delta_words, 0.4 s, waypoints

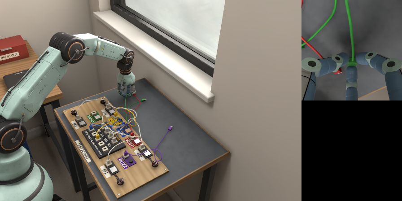R -123 905 1232, 1 100 8, -79 -4 61, 13, tips 0 -13 146, 13 9 146, -13 8 145. Base. Camera 934, 0 61 79, 100 0 0

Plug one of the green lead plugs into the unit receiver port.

R right 1 up 15 near 1 tipaway 0 close 13t500507497i491492495m506497497
